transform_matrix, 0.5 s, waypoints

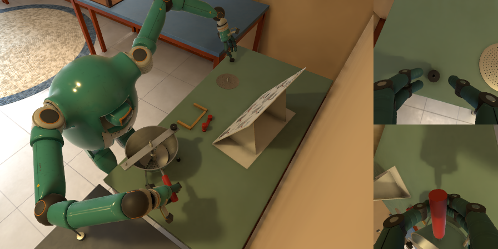R 567 -114 131, -2 60 -80, -33 -76 -56, 9, tips 0 -11 145, 12 11 147, -12 19 147. L 238 765 67, 41 12 -90, 27 -96 0, 41, tips 0 30 146, 12 -29 147, -12 -28 147. Base. Camera 850 -354 967, -41 47 -78, 77 64 -2
right matrix: 0.944 -0.328 -0.022 0.567 -0.249 -0.758 0.603 -0.114 -0.215 -0.564 -0.797 0.131; gripper: 0.009; thumb: 0.000 -0.011 0.145; index: 0.012 0.011 0.147; middle: -0.012 0.019 0.147
left matrix: 0.870 0.274 0.410 0.238 0.248 -0.962 0.116 0.765 0.426 0.001 -0.905 0.067; gripper: 0.041; thumb: 0.000 0.030 0.146; index: 0.012 -0.029 0.147; middle: -0.012 -0.028 0.147
base: 0.000 0.000 0.000

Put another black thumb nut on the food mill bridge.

right matrix: 0.944 -0.329 -0.023 0.567 -0.249 -0.758 0.603 -0.114 -0.215 -0.564 -0.798 0.132; gripper: 0.000; thumb: 0.000 -0.007 0.144; index: 0.012 0.007 0.145; middle: -0.012 0.013 0.145
left matrix: 0.962 0.273 0.018 0.246 0.273 -0.962 0.007 0.769 0.020 -0.001 -1.000 0.030; middle: -0.012 -0.029 0.147
